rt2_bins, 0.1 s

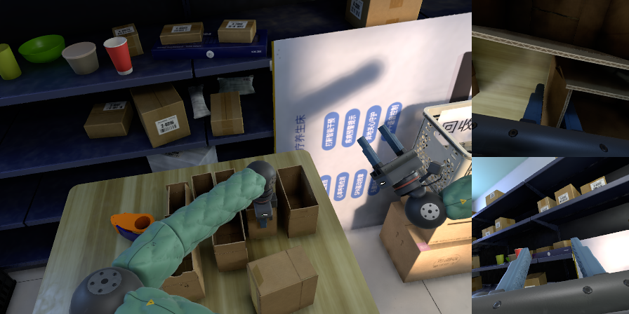R 689 298 420, 66 56 50, 64 -77 1, 62. L 645 578 94, 0 0 -100, 97 26 0, 20. Camera 25 492 979, 70 17 -69, 15 -99 -9

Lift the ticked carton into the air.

0 128 128 128 128 128 128 112 128 128 128 128 128 128 255
